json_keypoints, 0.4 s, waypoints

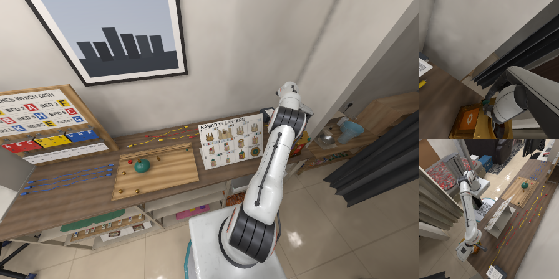R 567 -621 947, -18 -4 -98, -8 -100 5, 3, tips 18 50 175, 23 85 178, 9 64 89, -14 61 80, -31 59 72. Base. Head -15 48. Camera 18 134 1597, 65 -17 -74, -26 -97 0
{"arm": {"points": [589.2, -616.5, 1064.7, 568.1, -609.6, 946.2, 566.2, -632.2, 947.4], "thumb": [17.6, 50.2, 174.9], "index": [23.1, 84.8, 177.6], "middle": [9.2, 63.7, 89.3], "ring": [-14.2, 61.4, 79.8], "little": [-31.1, 59.0, 72.4]}, "base": [0.0, 0.0, 0.000], "head": [-0.260, 0.837]}

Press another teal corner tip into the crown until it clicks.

{"arm": {"points": [588.2, -616.3, 1067.4, 567.1, -606.8, 948.8, 564.8, -634.3, 950.3], "thumb": [19.5, 45.5, 176.2], "index": [23.0, 85.3, 177.5], "middle": [9.1, 62.7, 97.2], "ring": [-14.3, 59.5, 86.6], "little": [-30.2, 56.9, 78.4]}, "head": [-0.261, 0.837]}
